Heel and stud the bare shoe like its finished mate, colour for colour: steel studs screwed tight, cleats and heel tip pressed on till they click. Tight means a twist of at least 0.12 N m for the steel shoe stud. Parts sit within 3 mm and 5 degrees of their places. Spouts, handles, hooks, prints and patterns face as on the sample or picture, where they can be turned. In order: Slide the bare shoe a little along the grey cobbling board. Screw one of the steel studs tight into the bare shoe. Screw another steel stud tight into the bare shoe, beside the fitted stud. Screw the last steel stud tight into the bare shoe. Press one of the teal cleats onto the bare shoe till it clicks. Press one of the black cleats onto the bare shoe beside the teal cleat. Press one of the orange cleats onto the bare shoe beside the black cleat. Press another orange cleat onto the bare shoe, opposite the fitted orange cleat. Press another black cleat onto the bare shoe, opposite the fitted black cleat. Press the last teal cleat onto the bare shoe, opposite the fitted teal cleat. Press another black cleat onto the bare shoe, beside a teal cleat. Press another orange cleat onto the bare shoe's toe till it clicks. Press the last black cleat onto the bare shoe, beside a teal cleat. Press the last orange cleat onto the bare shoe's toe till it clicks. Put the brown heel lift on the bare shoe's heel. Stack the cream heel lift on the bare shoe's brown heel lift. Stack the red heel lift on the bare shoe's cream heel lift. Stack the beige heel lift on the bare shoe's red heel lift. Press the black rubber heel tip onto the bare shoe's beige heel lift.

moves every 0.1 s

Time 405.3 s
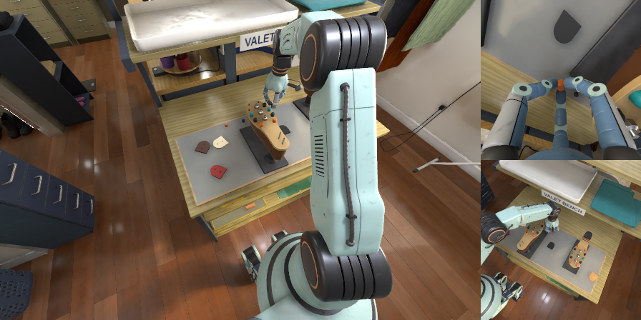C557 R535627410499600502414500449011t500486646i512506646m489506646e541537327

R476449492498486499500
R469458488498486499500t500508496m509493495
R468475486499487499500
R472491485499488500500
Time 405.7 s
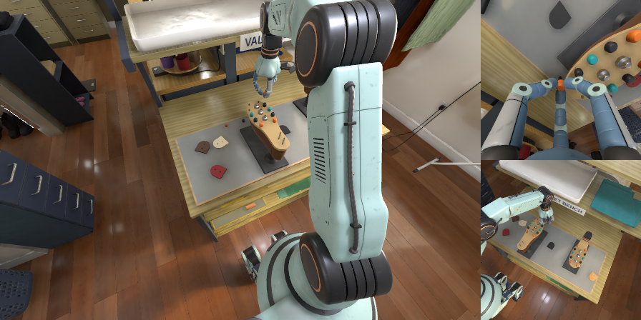C557 R523612404500600501426501432011t500486646i512507646m489506646e537531321

R481503490499490500500
R490507495499494500500
R496506498499497500500
hold
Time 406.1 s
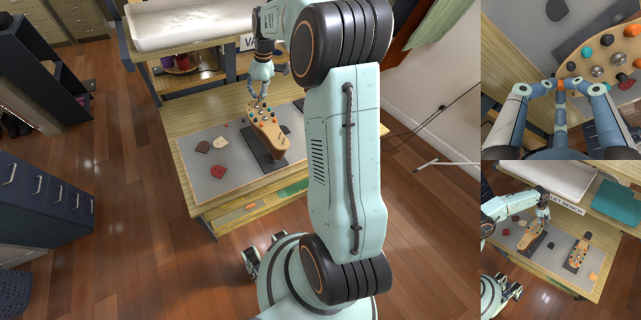C557 R519614402500600500432500426011t500486646i512507646m489506646e534530319

hold
hold
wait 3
R499504500
R499507500
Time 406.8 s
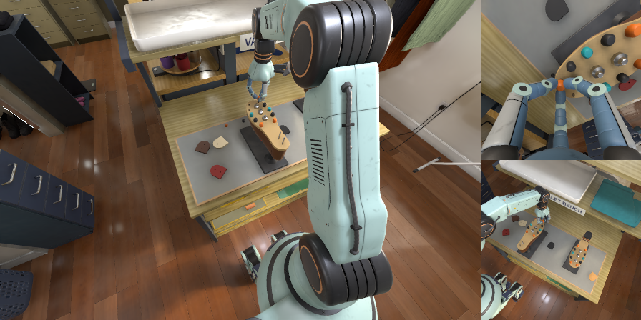C557 R519615402500600500432500426011t500486646i512507646m489506646e534530320

R499507500
R500506500
R500505500
R500504500
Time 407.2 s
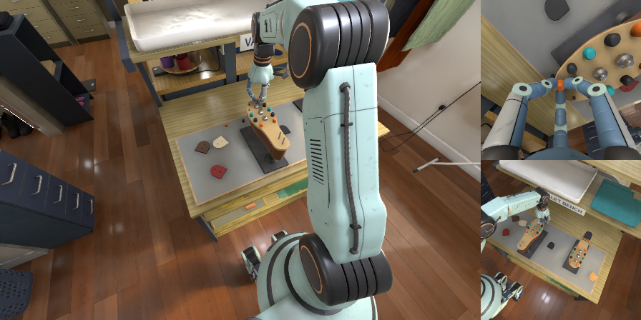C557 R519617402500600500432500426011t500486646i512507646m489506646e534531320

R500503500
hold
hold
hold
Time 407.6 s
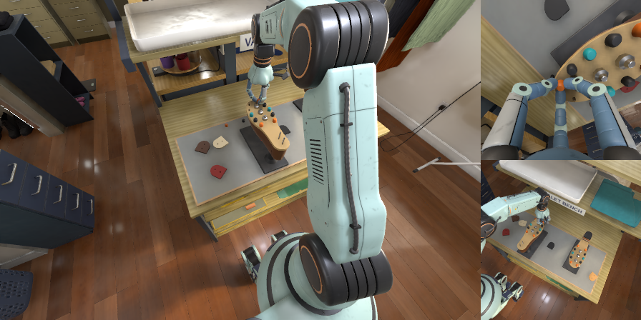C557 R519618402500600500432500426011t500486646i512507646m489506646e534531320

R500499500t500504498i495497497m505497497
Rt500499500i499500500m501500500
R500499500t500498500i502501500m498501500
R501499500t500496500i503502500m497502500
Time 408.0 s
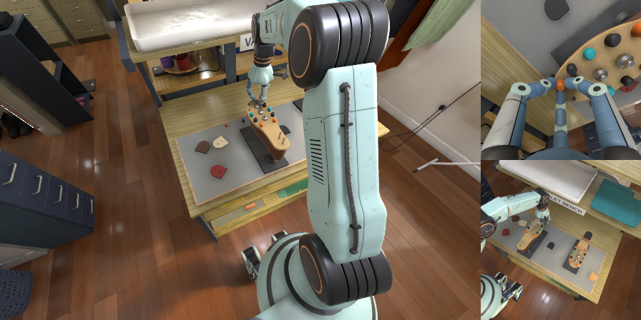C557 R519617402500600500432500426015t500484646i513507647m487507647e534531320

R501497500
R500495500t500499500m498501500
R500491500i502501500m498501500
R500489500t500500501m498501500
